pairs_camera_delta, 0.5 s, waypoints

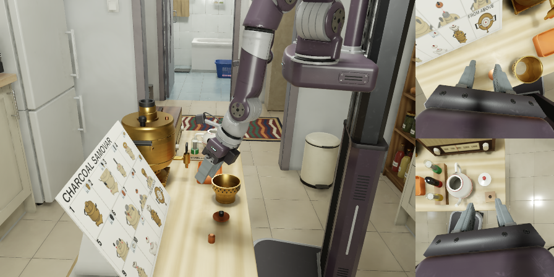R 128 -174 1526, -51 81 28, -11 -39 92, 46. L -5 98 937, -43 76 48, 55 -21 81, 40. Base. Camera 608, 2 -92 -38

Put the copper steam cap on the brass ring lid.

R: position x=+0 y=+0 z=-1 | L: position x=+37 y=+120 z=-44 rotation rx=+8.7 ry=-27.1 rz=-8.2 | base forward=+0 left=+0 turn_left=+0.0
